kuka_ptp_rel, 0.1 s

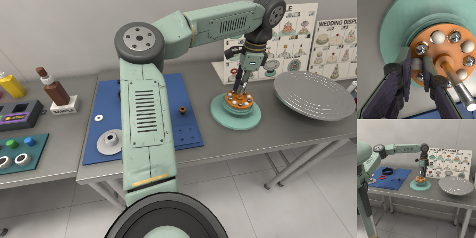R joints -7 111 91 82 66 94 -147, 672 -326 85, -7 3 -100, -94 32 7, 14. Torso joints 560. Base. Head -10 50. Camera 232 -13 485, 63 -11 -77, -17 -99 0

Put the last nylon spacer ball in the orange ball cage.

GRIP(28.6)
